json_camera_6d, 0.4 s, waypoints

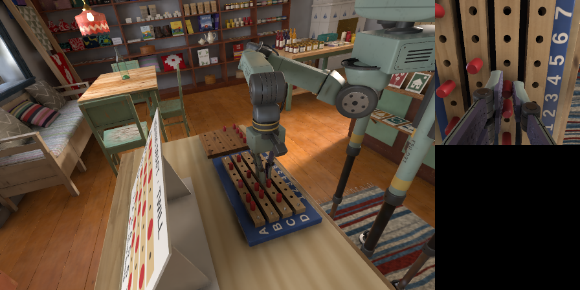R 133 80 588, 10 84 54, 96 -23 17, 10. Base. Camera 472, -11 -83 -54
{"arm": {"position": [0.133, 0.080, 0.588], "rotation": [-0.268, -0.499, 0.824, 0.958, -0.231, 0.172], "gripper": 0.010}, "base": [0.000, 0.000, 0.000]}

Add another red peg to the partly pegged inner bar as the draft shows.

{"arm": {"position": [0.134, 0.086, 0.592], "rotation": [-0.273, -0.495, 0.825, 0.955, -0.239, 0.173], "gripper": 0.021}, "base": [0.000, 0.000, 0.000]}
